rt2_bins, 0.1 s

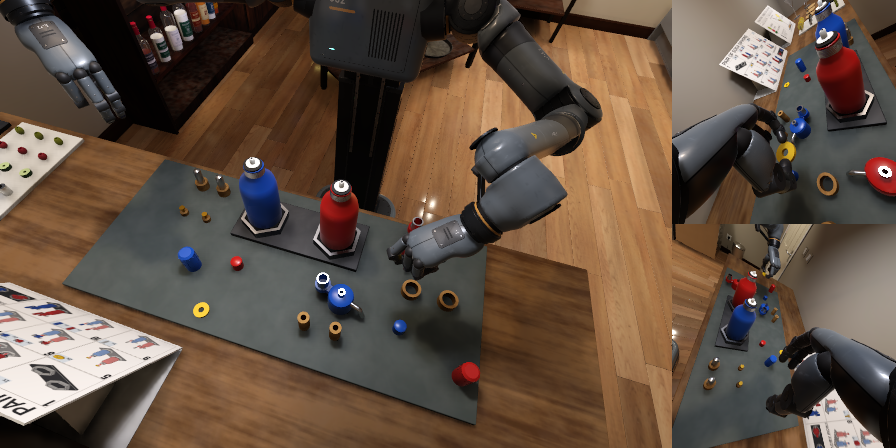R 532 -381 308, 0 0 -100, 51 86 0, 54, tips 17 11 124, 27 82 125, 6 82 125, -13 41 66. L 600 227 169, 0 0 -100, -51 86 0, 12, tips 17 -26 108, 26 -65 109, 6 -44 65, -13 -42 58. Base. Camera 910 147 704, -54 -13 -83, -28 96 4

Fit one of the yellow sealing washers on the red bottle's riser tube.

0 128 128 128 128 128 128 110 128 128 128 128 128 128 128 128 128 128 128 128 122 116 142 128 127 135 255 128 128 128 128 128 128 128 128 128 128 128 128 128 128 128
